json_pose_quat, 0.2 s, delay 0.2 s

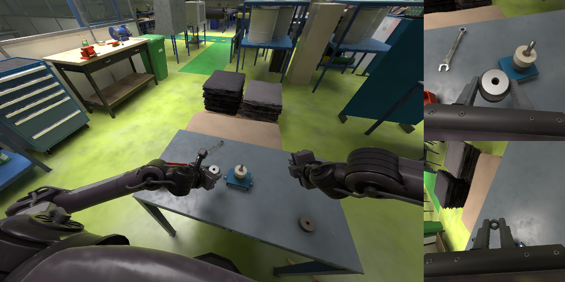R 521 -181 205, 72 7 -69, -58 -47 -66, 15. L 441 109 135, 68 -27 -68, -37 -93 0, 53. Base. Camera 132 23 646, 67 20 -71, 29 -96 0
{"right": {"position": [0.521, -0.181, 0.205], "rotation": [0.230, -0.795, 0.459, -0.323], "gripper": 0.015}, "left": {"position": [0.441, 0.109, 0.135], "rotation": [0.077, 0.901, -0.171, 0.392], "gripper": 0.053}, "base": [0.000, 0.000, 0.000]}

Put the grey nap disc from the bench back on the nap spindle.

{"right": {"position": [0.521, -0.182, 0.205], "gripper": 0.000}, "left": {"position": [0.446, 0.099, 0.169], "rotation": [0.081, 0.899, -0.180, 0.391], "gripper": 0.045}}
